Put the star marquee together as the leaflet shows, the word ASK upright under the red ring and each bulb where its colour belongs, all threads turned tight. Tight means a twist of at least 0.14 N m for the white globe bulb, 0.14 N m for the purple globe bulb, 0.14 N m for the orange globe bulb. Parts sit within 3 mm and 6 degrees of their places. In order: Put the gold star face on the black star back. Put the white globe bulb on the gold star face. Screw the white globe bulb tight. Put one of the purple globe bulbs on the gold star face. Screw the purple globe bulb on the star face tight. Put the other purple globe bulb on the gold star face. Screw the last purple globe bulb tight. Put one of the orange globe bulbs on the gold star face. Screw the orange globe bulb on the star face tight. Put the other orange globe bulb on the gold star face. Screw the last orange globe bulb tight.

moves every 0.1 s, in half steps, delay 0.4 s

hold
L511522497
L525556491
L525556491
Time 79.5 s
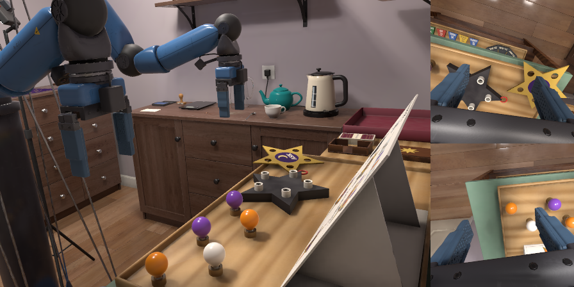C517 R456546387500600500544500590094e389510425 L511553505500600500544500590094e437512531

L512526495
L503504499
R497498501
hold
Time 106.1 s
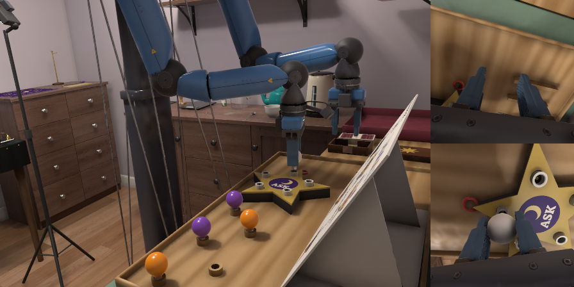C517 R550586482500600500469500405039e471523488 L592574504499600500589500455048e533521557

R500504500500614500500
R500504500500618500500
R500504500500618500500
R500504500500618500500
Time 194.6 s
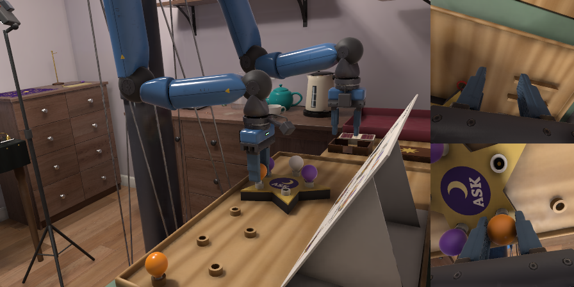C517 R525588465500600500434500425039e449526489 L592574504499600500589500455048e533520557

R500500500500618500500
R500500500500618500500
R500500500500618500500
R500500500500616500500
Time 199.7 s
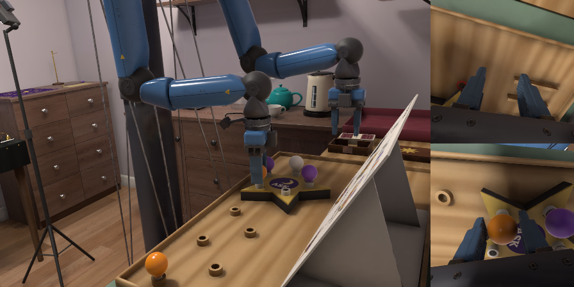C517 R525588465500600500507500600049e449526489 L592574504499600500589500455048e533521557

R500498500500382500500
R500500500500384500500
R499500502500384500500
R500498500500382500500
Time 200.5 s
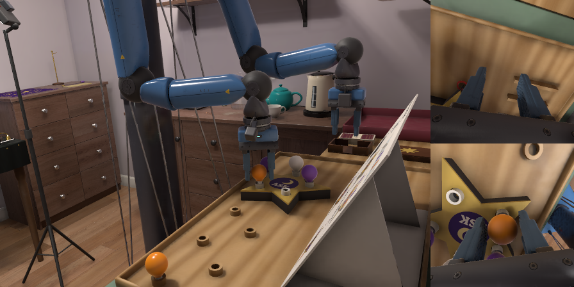C517 R525588465500600500401500485049e449526489 L592574504499600500589500455048e533521557

R500500500500476500500
R500498500500496500496
hold
R500500500501502498496
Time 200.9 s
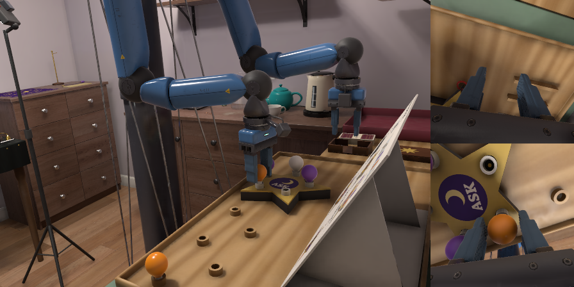C517 R525588465500600500443500418048e449526489 L592574504499600500589500455048e533521557

hold
R499500502500500500496
hold
R500500500500500500496
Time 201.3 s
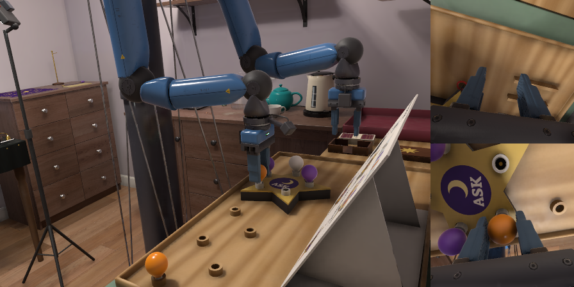C517 R525588465500600500447500415039e449526489 L592574504499600500589500455048e533521557

R500500500500508500500
R500500500500550500500
R500500500500594500500
R499500502500614500500
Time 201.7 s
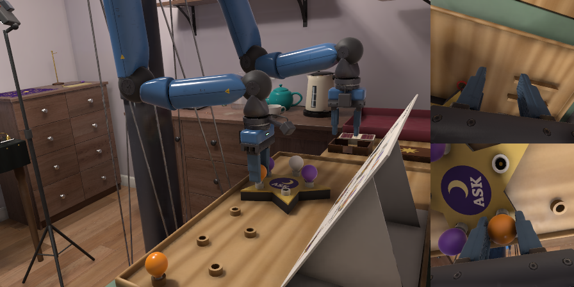C517 R525588465500600500447500415039e449526489 L592574504499600500589500455048e533521557

R499500502500616500500
R499502502500616500500
R500502500500618500500
R500502500500618500500
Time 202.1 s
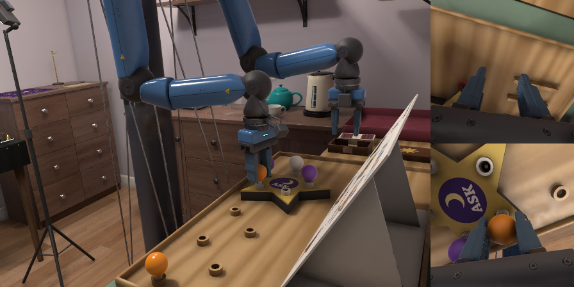C517 R525588465500600500414500449039e449526489 L592574504499600500589500455048e533521557

R502502501500618500500
R502502501500618500500
R502502501500616500500
R502502501500616500500
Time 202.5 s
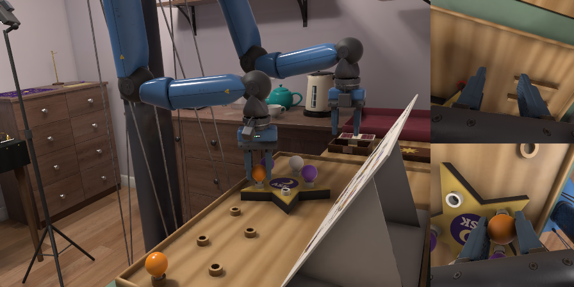C517 R525588465500600500407500536039e449526489 L592574504499600500589500455048e533520557

R503502499500618500500
R503502499501618498500
R503502499501618498500
R503502499500616500500
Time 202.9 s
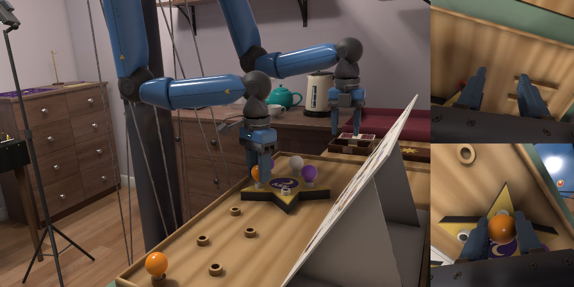C517 R525588465500600500469500595039e449526489 L592574504499600500589500455048e533521557

R503502499500616500500
R503502499500618500500
R501502498500618500500
R502502496500618500500
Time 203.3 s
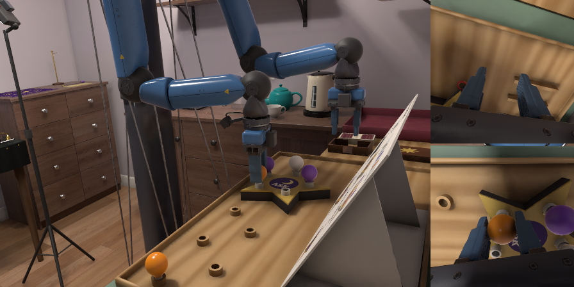C517 R525588465500600500555500583039e449526489 L592574504499600500589500455048e533521557

R501502498500618500500
R501502498498616499500
R501502498500616500500
R501502498500618500500
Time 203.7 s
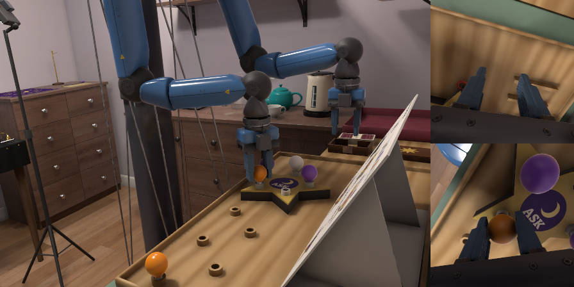C517 R525588465500600500600500509039e449526489 L592574504499600500589500455048e533521557

R499502497500618500500
R499502497499618502500
R499502497499610502500
R498502499500566500500
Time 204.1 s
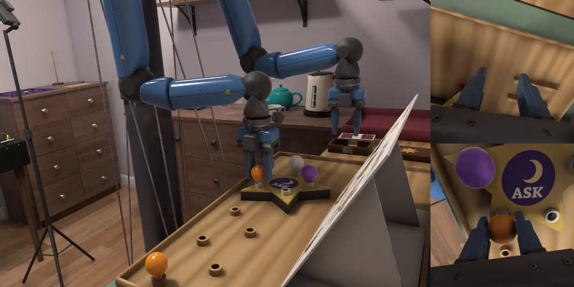C517 R525588465500600501569500428039e449526489 L592574504499600500589500455048e533521557

R498502499498524499500
hold
hold
R498502499500498500510
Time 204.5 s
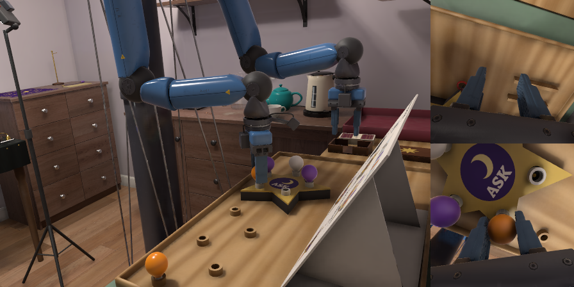C517 R525588465500600501494501400039e449526489 L592574504499600500589500455048e533521557

hold
hold
hold
R500500500500492500500
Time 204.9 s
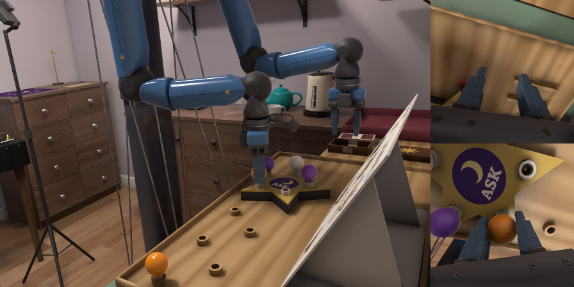C517 R525588465500600500490500401039e449526489 L592574504499600500589500455048e533521557

R500500500500450500500
R502498501500406500500
R500498500500386500500
R500500500500384500500
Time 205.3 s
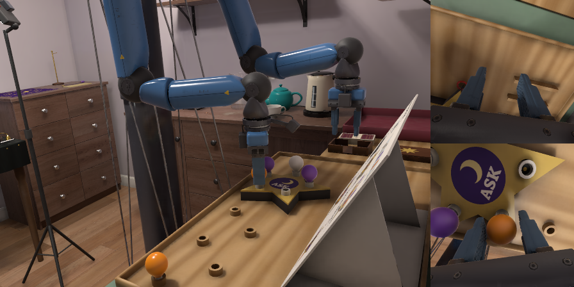C517 R525589465500600500492500400049e449526489 L592574504499600500589500455048e533521557

R500500500500384500500
R500500500500382500500
R499498502500382500500
R499498502500382500500
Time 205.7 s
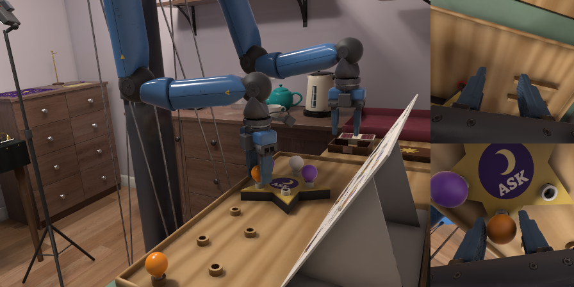C517 R525589465500600500566500425049e449526489 L592574504499600500589500455048e533521557

R500500500500384500500
R500500500500384500500
R500500500500382500500
R500500500500382500500
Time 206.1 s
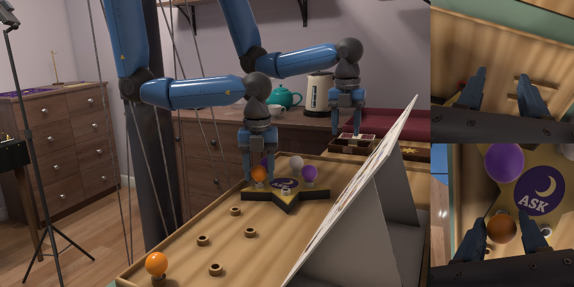C517 R525589465500600500600500505049e449526489 L592574504499600500589500455048e533521557

R500500500500384500500
R500498500500384500500
R500498500500382500500
R500500500500382500500
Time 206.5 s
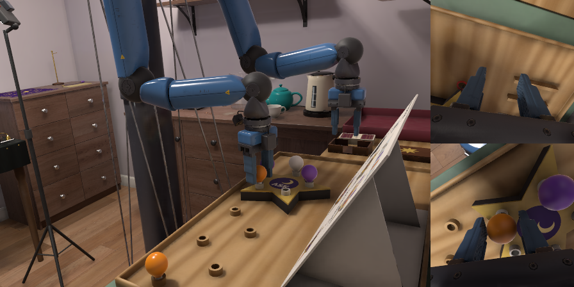C517 R525589465500600500559500581049e449526489 L592574504499600500589500455048e533521557

R500500500500384500500
R500498500500382500500
R500498500500382500500
R500500500500384500500
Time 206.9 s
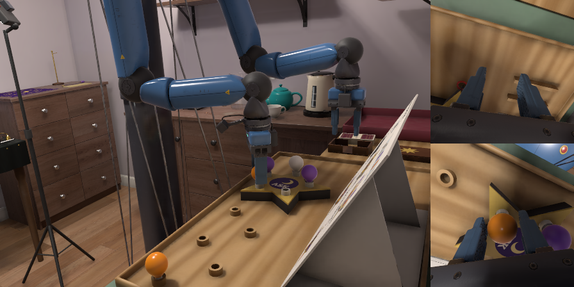C517 R525589465500600500474500596049e449526489 L592574504499600500589500455048e533521557

R498500499500384500500
R500500500500382500500
R499500502500382500500
R500498500500382500500
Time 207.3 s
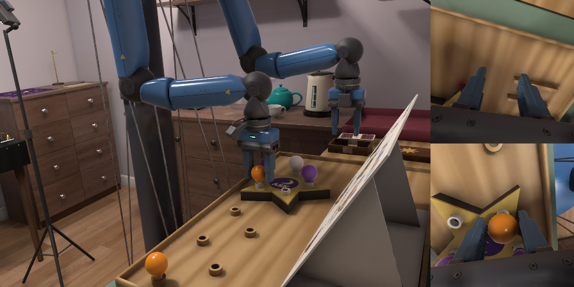C517 R525589465500600500408500540049e449526489 L592574504499600500589500455048e533521557

R500498500501384498500
R500500500501392498496
R498500499500432500500
hold
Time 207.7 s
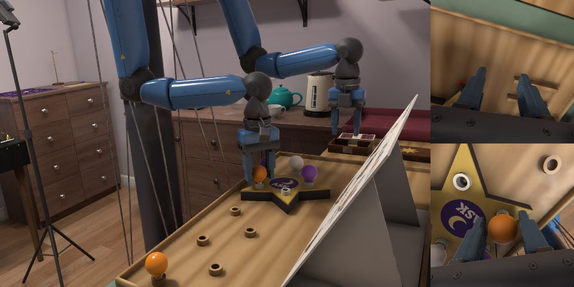C517 R525589465500600500412500453049e449526489 L592574504499600500589500455048e533521557

hold
R500500500500500500500
hold
R499500502500500500496
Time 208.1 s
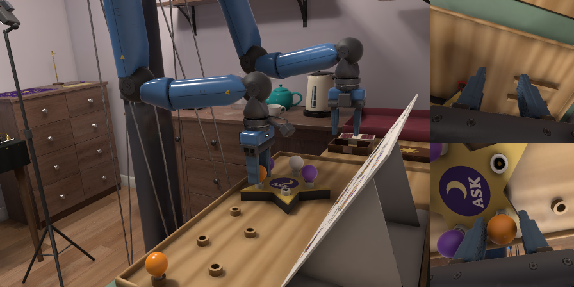C517 R525589465500600500447500415049e449526489 L592574504499600500589500455048e533521557

hold
R500498500500500500496
hold
R500498500500500500496
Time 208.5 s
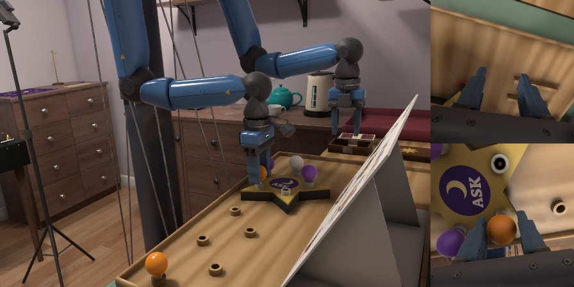C517 R525589465500600500447500415041e449526489 L592574504499600500589500455048e533521557

hold
R500498500500508500496
R500500500500550500500
R500500500500594500500
R500500500500612500500
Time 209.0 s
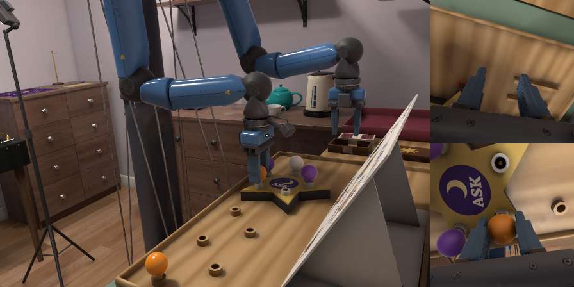C517 R525589465500600500447500415039e449526489 L592574504499600500589500455048e533521557

R500500500500616500500
R500500500500618500500
R500500500500618500500
R500500500500618500500
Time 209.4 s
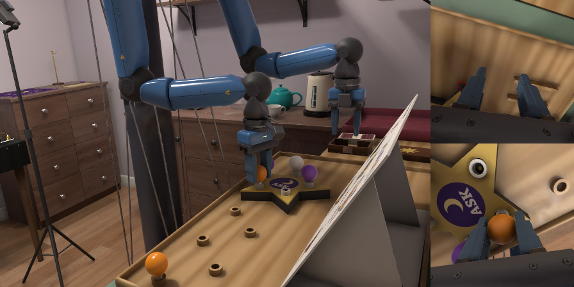C517 R525589465500600501409500459039e449526489 L592574504499600500589500455048e533521557

R500500500499616502500
R500500500499616502500
R500500500500618500500
R500500500500618500500
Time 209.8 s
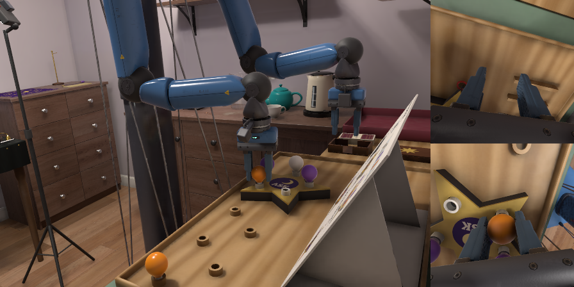C517 R525589465500600500411500546039e449526489 L592574504499600500589500455048e533521557

R500500500500618500500
R500500500500618500500
R501500498500618500500
R501500498500616500500
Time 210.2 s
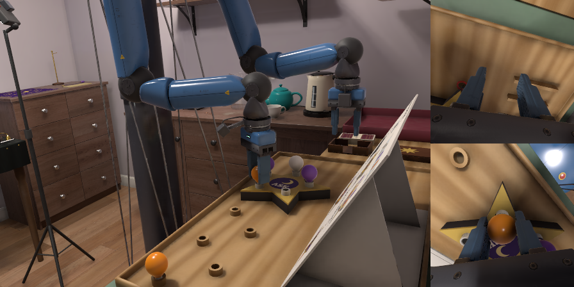C517 R525589465500600500480500598039e449526489 L592574504499600500589500455048e533521557

R501500498500616500500
R500500500500618500500
R500502500500618500500
R500502500500616500500
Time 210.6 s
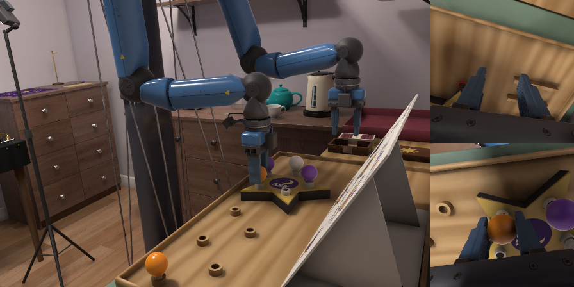C517 R525589465500600500564500577039e449526489 L592574504499600500589500455048e533521557

R500502500500618500500
R500502500500618500500
R500502500500618500500
R500502500500618500500
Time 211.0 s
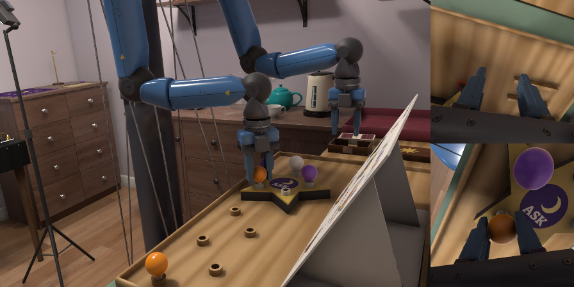C517 R525589465500600500600500498039e449526489 L592574504499600500589500455048e533520557

R500502500500616500500
R500502500500616500500
R500502500500610500510
R500502500500568500500
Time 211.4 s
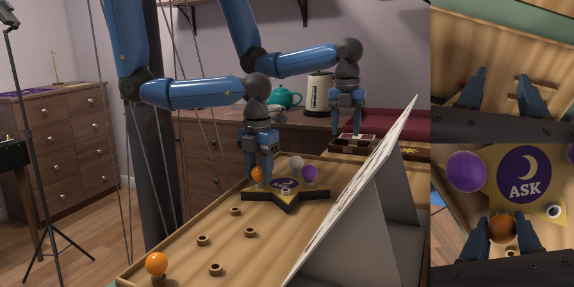C517 R525589465500600500560500420039e449526489 L592574504499600500589500455048e533521557

R500502500500524500500
hold
hold
R500500500
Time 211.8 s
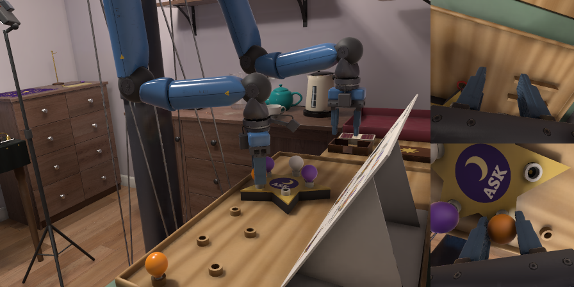C517 R525589465500600500492500400039e449526489 L592574504499600500589500455048e533521557

R500498500500492500500
R500498500500458500500
R500500500500422500500
R499500502500404500500
